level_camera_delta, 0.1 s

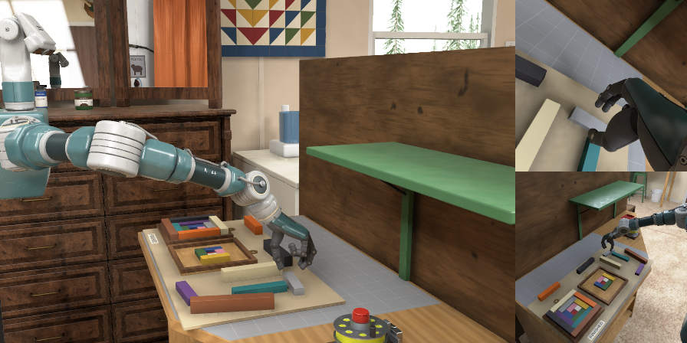R 76 454 1198, -1 100 0, 98 1 21, 37, tips 15 21 124, 24 73 125, 6 73 125, -10 40 66, -21 39 60. Base. Camera 517, 0 19 98, 100 1 0

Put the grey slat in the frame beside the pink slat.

R500510500500500499501t500499500i500500500m500500500r500500500l500500500
